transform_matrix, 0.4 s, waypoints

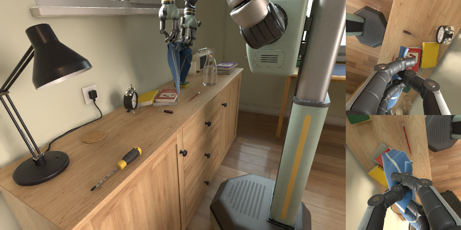R 492 -68 537, 7 17 -98, -97 22 -3, 0, tips 0 3 141, 23 -13 140, 0 16 150, -23 -13 140. L 492 96 582, -1 0 -100, 96 28 -1, 0, tips 0 -3 140, 23 13 140, 0 -16 149, -23 8 141. Base. Camera -34 970 667, 47 -77 -43, -86 -50 -6
right matrix: -0.216 -0.974 0.066 0.492 -0.960 0.224 0.167 -0.068 -0.178 -0.027 -0.984 0.537; gripper: 0.000; thumb: 0.000 0.003 0.141; index: 0.023 -0.013 0.140; middle: 0.000 0.016 0.150; ring: -0.023 -0.013 0.140
left matrix: -0.284 0.959 -0.008 0.492 0.959 0.284 0.005 0.096 0.007 -0.006 -1.000 0.582; gripper: 0.000; thumb: 0.000 -0.003 0.140; index: 0.023 0.013 0.140; middle: 0.000 -0.016 0.149; ring: -0.023 0.008 0.141
base: 0.000 0.000 0.000

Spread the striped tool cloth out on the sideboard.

right matrix: -0.018 -1.000 0.008 0.491 -1.000 0.019 0.018 -0.086 -0.019 -0.008 -1.000 0.566; thumb: 0.000 0.019 0.130; index: 0.023 -0.013 0.139; middle: 0.000 -0.008 0.140
left matrix: -0.018 1.000 -0.007 0.488 1.000 0.018 0.007 0.094 0.008 -0.007 -1.000 0.563; thumb: 0.000 -0.017 0.130; middle: 0.000 0.008 0.140; ring: -0.023 0.008 0.140
